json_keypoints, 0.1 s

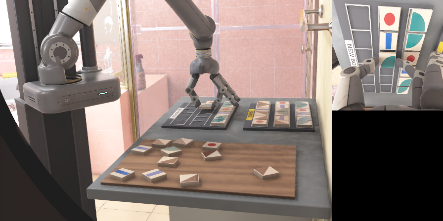R 194 512 51, 2 2 -100, 78 62 2, 43, tips 0 -36 176, 30 114 166, 0 31 178, -30 114 166. Base. Camera 1471 -527 472, -80 53 -26, 57 82 -6
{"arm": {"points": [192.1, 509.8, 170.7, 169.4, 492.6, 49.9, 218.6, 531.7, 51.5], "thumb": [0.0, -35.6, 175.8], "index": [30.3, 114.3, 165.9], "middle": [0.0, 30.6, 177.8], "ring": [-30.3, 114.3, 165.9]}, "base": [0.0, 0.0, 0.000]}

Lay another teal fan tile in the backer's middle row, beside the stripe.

{"arm": {"points": [192.5, 511.3, 167.5, 176.3, 497.7, 46.9, 213.6, 527.8, 48.1], "thumb": [0.0, -31.6, 175.0], "index": [30.3, 114.5, 165.8], "middle": [0.0, 25.5, 176.6], "ring": [-30.3, 114.5, 165.8]}}
